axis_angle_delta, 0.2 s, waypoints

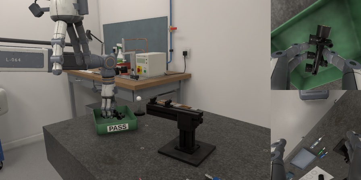R 517 15 351, 0 0 -100, 0 100 0, 126, tips 0 -75 146, 12 74 147, -12 74 147. L 471 500 52, -1 0 -100, 18 98 0, 25, tips 0 22 145, 12 -21 146, -12 -21 146. Camera 721 -466 404, -13 96 -24, 99 12 -4

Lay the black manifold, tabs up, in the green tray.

right position: 0.0 0.0 0.0
left position: 0.0 0.0 -1.5; rotation: 0.72 -0.67 -0.17 0.1; gripper: 1.0; thumb: 0.0 -1.8 -0.7; index: 0.0 1.5 -0.5; middle: 0.0 1.3 -0.4
